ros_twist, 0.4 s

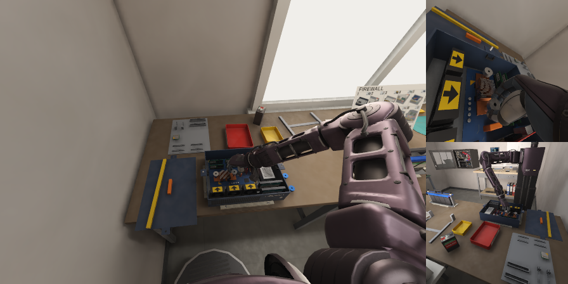R 446 -186 62, 0 0 -100, 70 71 0, 18, tips 13 24 104, 20 55 105, 5 54 105, -8 34 48, -18 34 43. Base. Head -12 48. Camera 128 -19 650, 65 -14 -74, -21 -98 0

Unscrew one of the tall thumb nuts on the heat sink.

twist: {linear: {x: 0.001, y: 0.006, z: -0.001}, angular: {x: 0.00, y: 0.00, z: -0.50}}
gripper: {position: 0.024}
thumb: {thumb_x: -0.002, thumb_y: -0.045, thumb_z: 0.011}
index: {index_x: 0.002, index_y: 0.028, index_z: 0.004}
middle: {middle_x: 0.000, middle_y: 0.025, middle_z: 0.007}
ring: {ring_x: 0.002, ring_y: 0.000, ring_z: 0.000}
little: {little_x: -0.001, little_y: 0.001, little_z: 0.002}
cmd_vel: {linear: {x: 0.000, y: 0.000}, angular: {z: 0.000}}
head: {pan: 0.00, tilt: 0.00}
